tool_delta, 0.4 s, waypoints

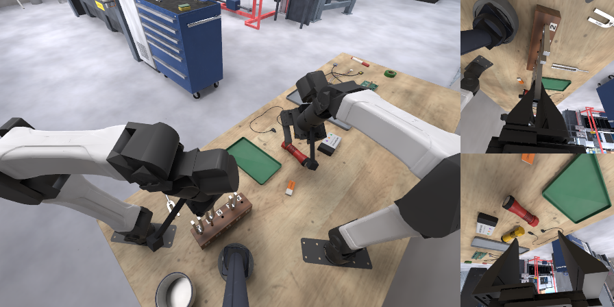R 229 483 423, -2 88 47, -99 4 -11, 75. L -56 445 183, 33 90 29, -64 -1 77, 9. Camera 1459, 0 79 62, 100 0 0

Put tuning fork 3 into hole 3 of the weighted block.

R500500500500500500500 L505500508500500500491
